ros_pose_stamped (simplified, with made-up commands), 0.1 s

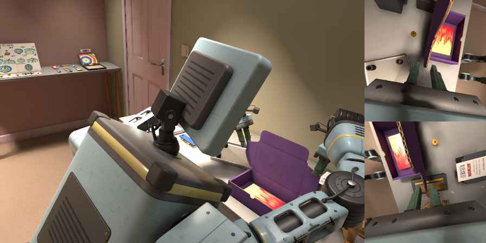R 662 -191 197, 0 17 -99, 100 1 1, 20. L 657 116 168, 1 -48 -88, -100 -2 0, 28. Base. Camera -198 -473 700, 58 71 -40, 78 -62 5
right_pose: {position: {x: 0.6624, y: -0.1911, z: 0.1972}, orientation: {x: -0.699, y: -0.710, z: -0.062, w: 0.058}}
right_gripper: {position: 0.0203}
left_pose: {position: {x: 0.6571, y: 0.1162, z: 0.1680}, orientation: {x: 0.693, y: -0.677, z: 0.178, w: 0.174}}
left_gripper: {position: 0.0281}
base: {forward: 0.0000, left: 0.0000, turn_left: 0.000}

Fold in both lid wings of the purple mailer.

right_pose: {position: {x: 0.6624, y: -0.1879, z: 0.1792}, orientation: {x: -0.699, y: -0.710, z: -0.063, w: 0.059}}
left_pose: {position: {x: 0.6573, y: 0.1076, z: 0.1520}, orientation: {x: 0.693, y: -0.677, z: 0.178, w: 0.174}}
left_gripper: {position: 0.0199}
base: {forward: 0.0000, left: 0.0002, turn_left: 0.000}
